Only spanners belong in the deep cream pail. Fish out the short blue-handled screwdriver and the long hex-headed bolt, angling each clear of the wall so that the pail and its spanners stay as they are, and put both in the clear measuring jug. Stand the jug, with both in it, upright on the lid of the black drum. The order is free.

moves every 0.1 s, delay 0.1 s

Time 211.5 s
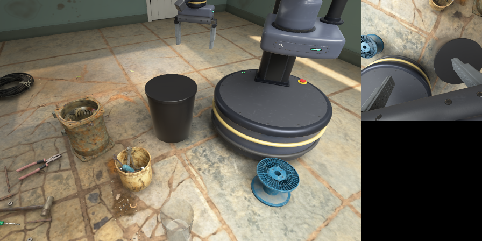C540 R511576441500600499406500534110e562453461

hold
R500501500
R500505500e500505500
R501510500e501511500
R501515500e501516500
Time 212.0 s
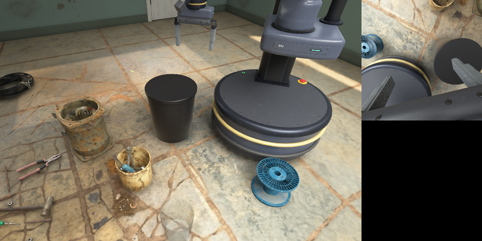C540 R511578441500600499406500534110e562454461

R500519500e500519500
R500524500e497523499
R500525500e497523499
R500522500e499522500
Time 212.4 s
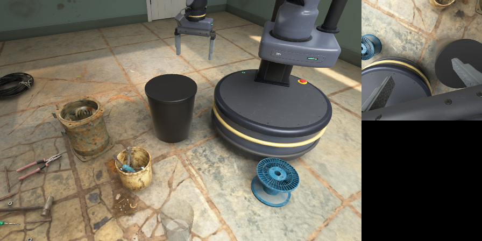C540 R511588441500600499406501534110e561462460

R500522501e500522500
R501521501e500521500
R501519500e500520500
R500520500e500520500
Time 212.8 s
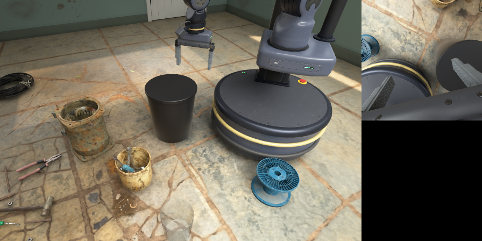C540 R512597441500600499406501534110e561471460

R500519500e500520500
R500518500e501519500
R500519500e500520500
R500521500e500521500
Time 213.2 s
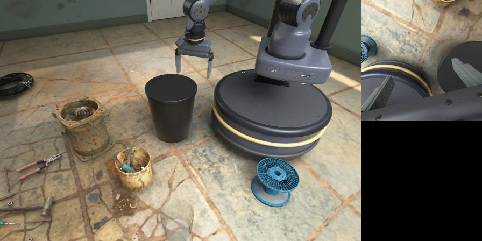C540 R511606441500600499406500534110e561480460

R501521500e500522500
R501520500e501521500
R500521500e500521500
R500522500e499522500
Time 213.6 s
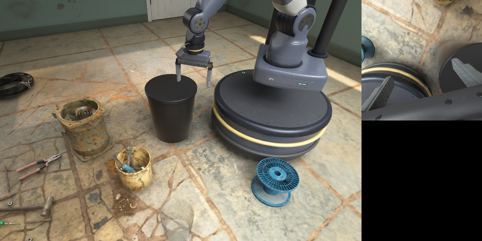C540 R512615441500600499406500534110e561489460

R500521500e500521500
R500519500e501520500
R500519500e501520500
R500518500e502519501
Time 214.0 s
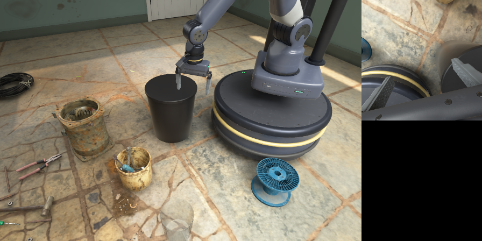C540 R511624441500600499406500534110e561499460

R500515500e504518502
R500510500e503513501
hold
R500500500
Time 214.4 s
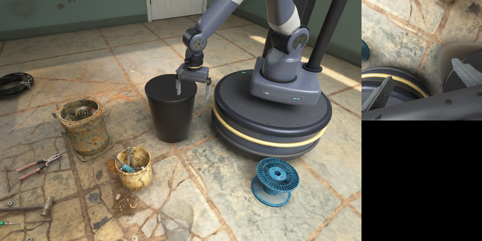C540 R511630441500600499406501534110e562506461

hold
hold
hold
R493503496500502500460
R483506490499505501460
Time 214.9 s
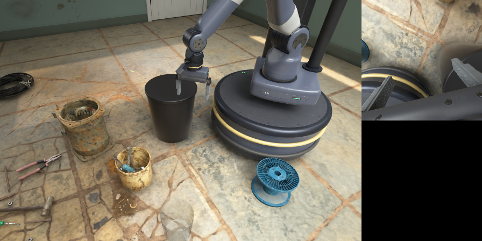C540 R511630441500600499406500534110e562506461

R473510484499508501460
R466512480499511502460
R461514478499512502460
R460514477499512502460
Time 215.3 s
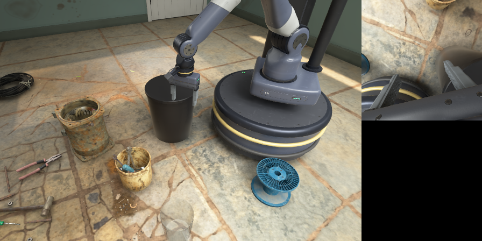C540 R501634434499600498411500545078e555513457

R459514476498512502464
R459514476498512502500
R459514477499513502500
R459514476499513503500
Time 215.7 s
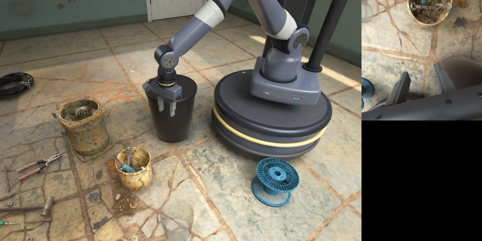C540 R483640424497600497420499560042e544526451

R459514476498512503500
R459514477498512502500
R463513479499511502500
R467511481499510502500
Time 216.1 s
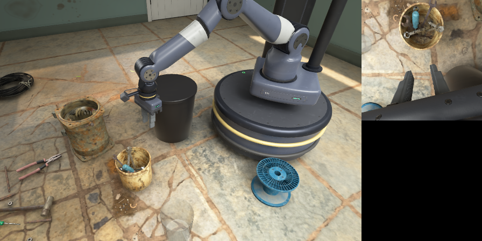C540 R465646413494600496433498574033e535544445

R475507486499508502500
R484505491499505502500
hold
R498500499
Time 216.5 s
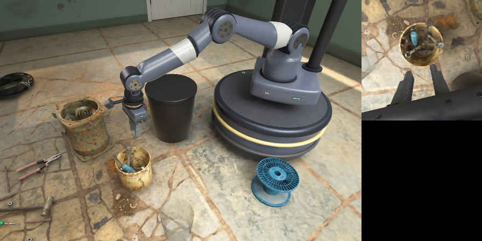C540 R454651407491600496442498582033e530560442

hold
hold
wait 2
R500498500
hold
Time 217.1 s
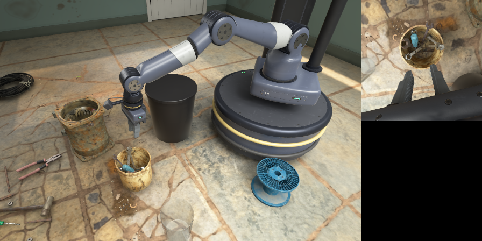C540 R454651407491599496443498582033e530560442

R500498501
hold
hold
hold
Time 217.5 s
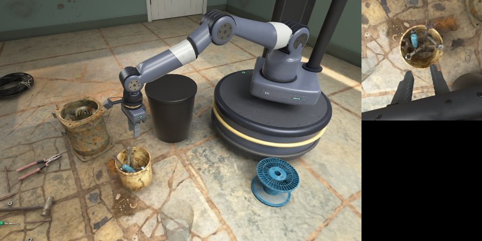C540 R453650407491599496443498582033e530560442

R499506498497501502497
R497515496494501505497
R495524495491502507500
R493529493489502509500
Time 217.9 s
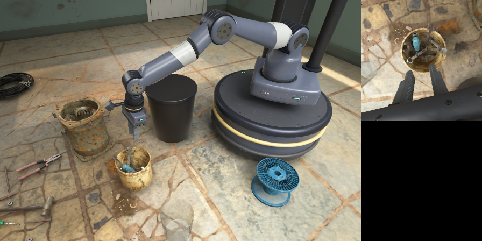C540 R452655406486599490444500583030e530560443

R492533492487503510500
R492535491486503511500
R492531493487502511500
R493528494489502510500
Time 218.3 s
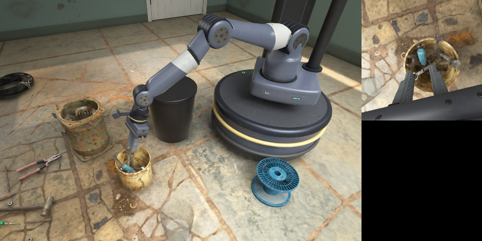C540 R449670402471592473447508584030e528564444

R494521495492502507500
R497514497494502505500
R498505499
hold
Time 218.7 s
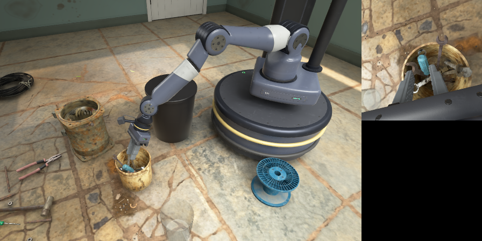C540 R447678401462585465449512585030e527570445

hold
hold
R496506497498500500500
R492513495497500500500
R492517495497500500500
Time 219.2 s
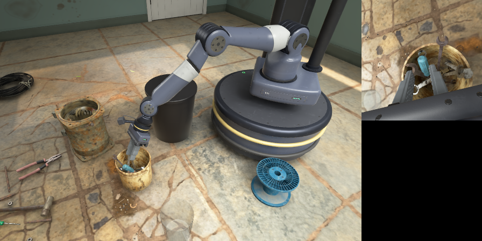C540 R446679400462585463448513585030e527573446

R491516494497501500500
R492515495
R494512495
R496508495
